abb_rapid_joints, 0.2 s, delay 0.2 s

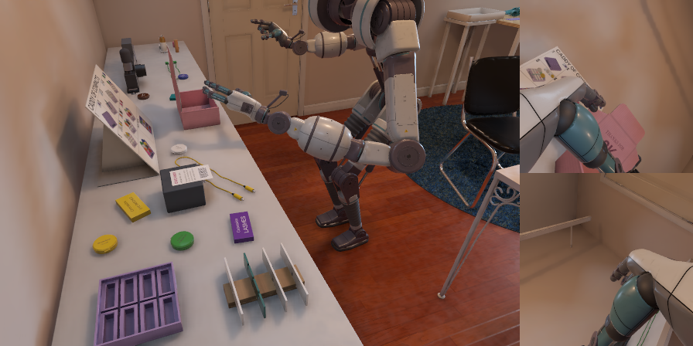R joints -37 16 48 137 65 29 58, 308 -572 1059, 97 20 17, 11 -90 42, 85, tips 21 -14 152, 21 129 153, 8 55 95. L joints 32 35 -23 120 12 3 99, 656 67 998, 30 -95 11, -87 -32 -37, 119, tips 21 13 152, 30 -130 154, 6 -130 154. Torso joints 418. Base. Camera 905 1279 1448, -25 -79 -56, -95 32 -2
T_ROB_R: MoveAbsJ [-37.0,16.1,47.6,137.0,64.9,28.6,57.9], vmax, fine, tool0;
T_ROB_R: g_MoveTo 85.3;
T_ROB_R: Set_thumb [21.4,-13.7,151.9];
T_ROB_R: Set_index [21.5,129.5,152.5];
T_ROB_R: Set_middle [8.5,54.5,95.0];
T_ROB_L: MoveAbsJ [32.2,35.1,-22.5,120.0,12.0,3.2,99.3], vmax, fine, tool0;
T_ROB_L: g_MoveTo 119.0;
T_ROB_L: Set_thumb [21.3,13.5,151.9];
T_ROB_L: Set_index [29.9,-129.6,153.6];
T_ROB_L: Set_middle [5.8,-130.1,154.5];
Set_torso [417.6];
Set_base [0.0,0.0,0.0];

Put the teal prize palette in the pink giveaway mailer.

T_ROB_R: g_MoveTo 85.1;
T_ROB_R: Set_thumb [21.2,-13.5,151.9];
T_ROB_R: Set_index [21.4,129.4,152.6];
T_ROB_R: Set_middle [8.3,54.1,92.5];
T_ROB_L: g_MoveTo 111.5;
T_ROB_L: Set_index [26.4,-129.6,153.6];
T_ROB_L: Set_middle [5.8,-98.6,148.5];
Set_base [0.1,0.1,0.0];
